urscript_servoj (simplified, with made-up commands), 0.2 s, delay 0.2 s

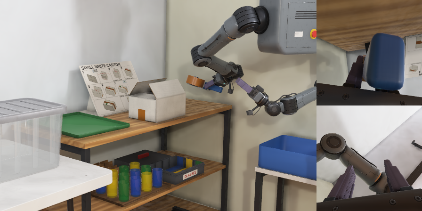R joints -8 7 -93 88 33 49 -3, 90 225 229, 42 67 61, -85 53 0, 60. L joints 57 14 -95 83 4 -91 85, 600 51 124, 78 37 -50, -24 92 31, 26. Torso joints 563. Base. Camera -1764 1710 551, 86 -48 -19, -49 -87 1
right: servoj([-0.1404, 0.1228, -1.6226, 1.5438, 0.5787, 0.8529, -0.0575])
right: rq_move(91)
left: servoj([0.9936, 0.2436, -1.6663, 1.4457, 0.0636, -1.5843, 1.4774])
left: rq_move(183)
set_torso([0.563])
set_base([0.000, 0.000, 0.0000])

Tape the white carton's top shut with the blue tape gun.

left: servoj([1.1732, 0.3095, -1.8321, 1.6486, -0.0641, -1.6296, 1.3451])
left: rq_move(254)
